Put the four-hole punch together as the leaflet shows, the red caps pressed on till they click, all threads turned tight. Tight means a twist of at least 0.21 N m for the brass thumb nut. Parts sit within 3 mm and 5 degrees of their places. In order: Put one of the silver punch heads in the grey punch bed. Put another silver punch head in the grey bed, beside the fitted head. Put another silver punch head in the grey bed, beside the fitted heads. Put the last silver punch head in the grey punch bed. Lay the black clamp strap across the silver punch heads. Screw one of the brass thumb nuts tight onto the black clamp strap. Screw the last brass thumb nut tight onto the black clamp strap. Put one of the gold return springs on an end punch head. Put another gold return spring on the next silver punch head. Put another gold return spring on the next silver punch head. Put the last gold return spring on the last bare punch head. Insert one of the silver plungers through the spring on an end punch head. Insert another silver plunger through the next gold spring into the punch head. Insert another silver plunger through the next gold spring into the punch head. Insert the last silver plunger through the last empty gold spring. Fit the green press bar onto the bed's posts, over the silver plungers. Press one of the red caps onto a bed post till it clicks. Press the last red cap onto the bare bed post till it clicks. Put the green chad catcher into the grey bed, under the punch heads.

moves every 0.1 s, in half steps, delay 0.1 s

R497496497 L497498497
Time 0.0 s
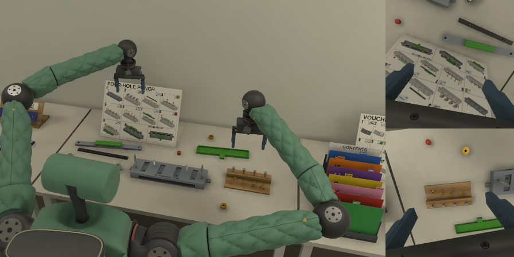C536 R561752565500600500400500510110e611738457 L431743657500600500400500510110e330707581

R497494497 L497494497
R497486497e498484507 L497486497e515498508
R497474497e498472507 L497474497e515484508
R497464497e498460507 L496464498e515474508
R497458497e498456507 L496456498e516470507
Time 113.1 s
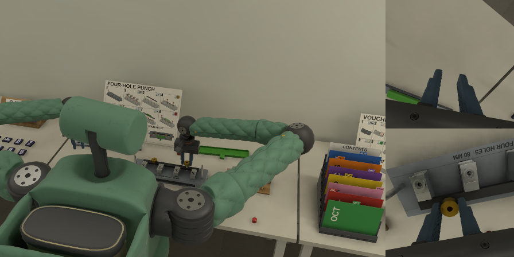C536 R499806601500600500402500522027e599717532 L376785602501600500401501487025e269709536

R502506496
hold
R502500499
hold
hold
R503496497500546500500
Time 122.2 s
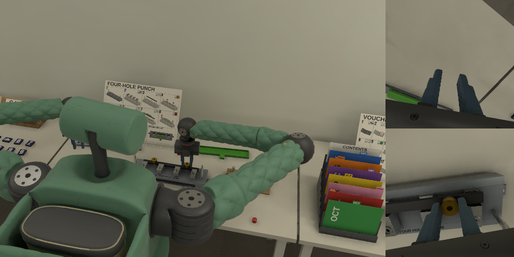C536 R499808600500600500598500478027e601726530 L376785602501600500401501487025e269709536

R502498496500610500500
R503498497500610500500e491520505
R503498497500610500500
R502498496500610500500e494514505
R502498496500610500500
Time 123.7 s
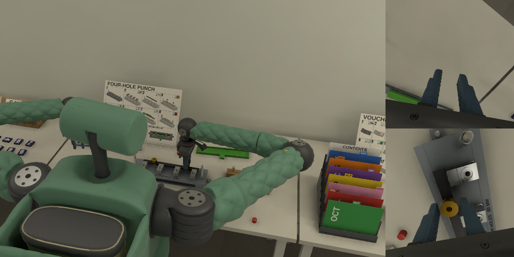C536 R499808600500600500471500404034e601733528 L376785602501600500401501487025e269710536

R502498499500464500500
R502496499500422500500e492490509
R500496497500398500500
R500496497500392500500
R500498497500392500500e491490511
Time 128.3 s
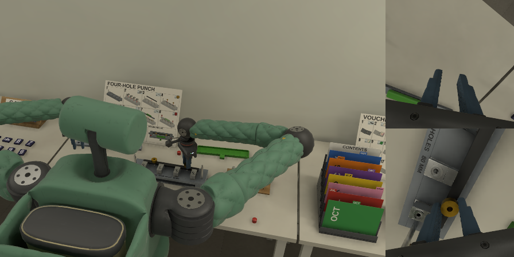C536 R499809600500600500468500595027e600720531 L376785602501600500401501487025e269709536

R503496497500608500500
R503496497500608500500
R503496497500608500500e494514505
R503496497500608500500
R502496496500610500500
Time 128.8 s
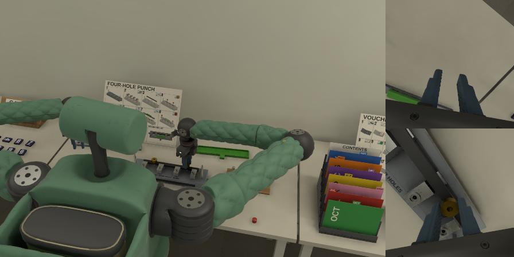C536 R499809601500600500563500578027e600723531 L376785602501600500401501487025e269709536

R502496496499606498500e494514505
R502496496499608498500
R502496496500606500500
R502496496500608500500e494512505
R502496496500610500500
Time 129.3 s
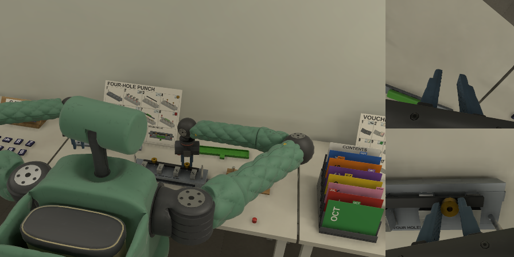C536 R499809601500600500599500489027e601726530 L376785602501600500401501487025e269709536

R502496496500608500500
R502496496500608500500
R502496496500606500500e495514504
R502496496500606500500
R502496496500608500500
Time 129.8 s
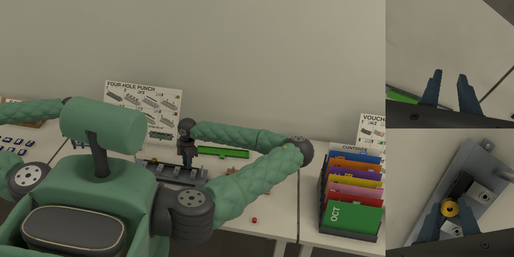C536 R499809601500600500543500410027e601730529 L376785602501600500401501487025e269710536

R502496496500608500500
R500496497500596500500e493518504
R500496497500554500500
hold
hold
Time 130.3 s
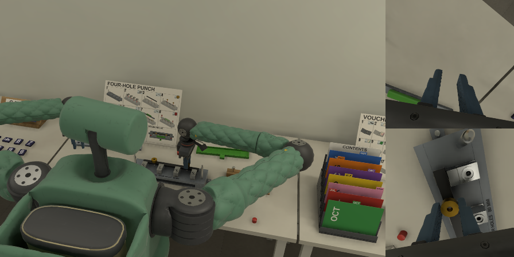C536 R499809600500600500470500404027e601733528 L376785602501600500401501487025e269709536

hold
R500496497500500500510
R500496497500500500507
hold
R503498497
R503498497500486500500
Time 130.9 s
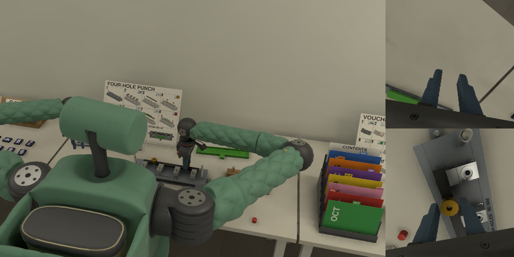C536 R499809600500600500470500405034e601733528 L376785602501600500401501487025e269709536

R503498497500446500500
R500498497500410500500e491490511
R500498497500394500500
R502496499500392500500
R502498499500392500500e495486509
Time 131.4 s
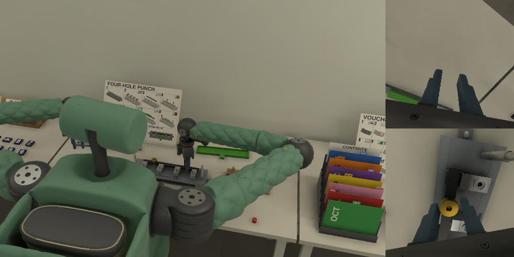C536 R499809600500600500526500404034e601731529 L376785602501600500401501487025e269709536

R502496499500392500500
R500496497500394500500
R500496497500392500500
R500498497500390500500e492490509
R502498499498394501500
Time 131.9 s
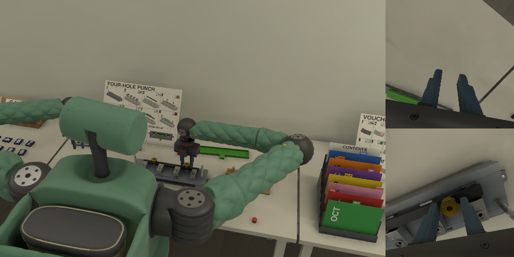C536 R499809600501600500596499471034e601727530 L376785602501600500401501487025e269710536

R502496499498394501500
R502498499501392502500e495488507
R502496499501392502500
R500496497500390500500
R502498496500394500500
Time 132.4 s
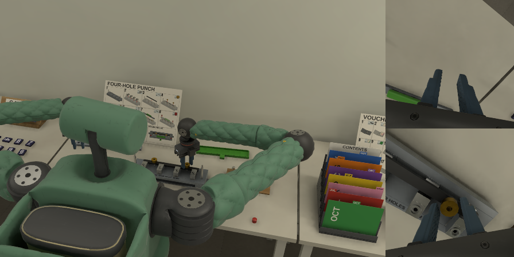C536 R499809601500600500576500565034e600723531 L376785602501600500401501487025e269709536

R503498497500392500500e494490508
R502496499500394500500 Le506498510
R499496498500392500500
R500496497500392500500
R503498497500390500500
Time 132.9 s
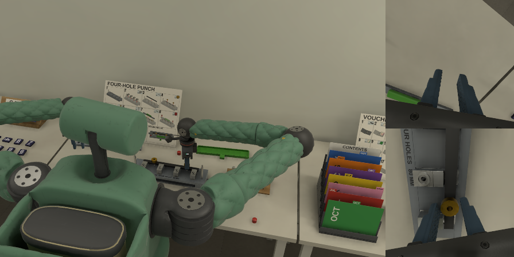C536 R499809600500600500486500599034e600720532 L376785602501600500401501487025e269709536

R503496497500394500500
R502498499500394500500e494492508
R500498497500394500500 Le507500512
R500496497500394500500
R502494499500392500500
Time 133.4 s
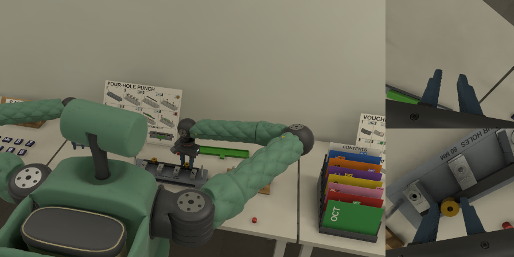C536 R499809600500600500409500541034e599717532 L376785602500600500401500487025e269710536

R502502496499392498500
R502496499500396500500
R502496499500430500500
R503498497500476500466
hold
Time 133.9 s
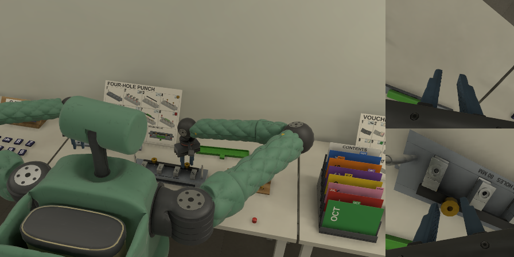C536 R499809600500600500411500455034e599716532 L376785602501600500401501487025e269709536

R500498497
R500498497500500500500
R502498499500504500500
R502498499500540500500
R502498499500582500500
